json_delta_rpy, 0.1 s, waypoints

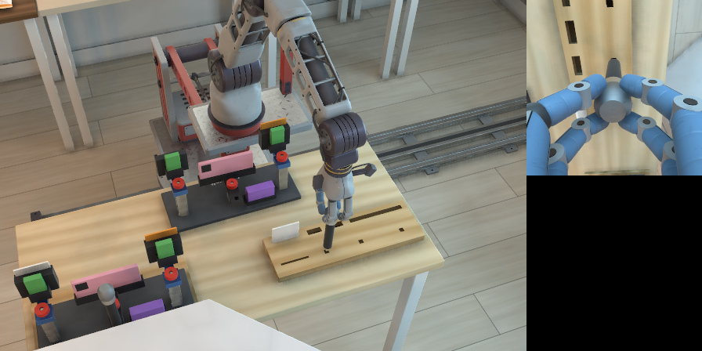R 883 47 181, 0 0 -100, 100 -6 0, 11, tips 19 -14 146, 18 13 146, -18 10 146, -18 -12 146. Base. Camera 1684 -419 1311, -63 23 -74, 35 94 0

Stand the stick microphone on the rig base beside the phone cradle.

{"arm": {"position": {"x": -1.3, "y": -1.0, "z": 14.0}, "rotation": {"roll": -0.5, "pitch": -0.2, "yaw": 0.0}, "grip": 0.00, "thumb": {"thumb_x": -1.0, "thumb_y": 5.2, "thumb_z": -2.2}, "index": {"index_x": 0.0, "index_y": -9.1, "index_z": -3.2}, "middle": {"middle_x": 0.0, "middle_y": -7.0, "middle_z": -3.0}, "ring": {"ring_x": 0.0, "ring_y": 9.2, "ring_z": -3.2}}, "base": {"forward": 0.0, "left": 0.4, "turn_left": 0.0}}
